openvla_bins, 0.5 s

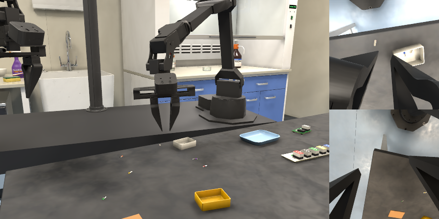R -319 -30 558, 1 98 22, 58 -18 79, 66. L 3 44 682, 5 98 20, 100 -6 5, 18. Camera 259, 0 -97 -24

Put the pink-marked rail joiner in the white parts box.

128 128 128 128 128 128 255 117 140 133 130 142 130 70
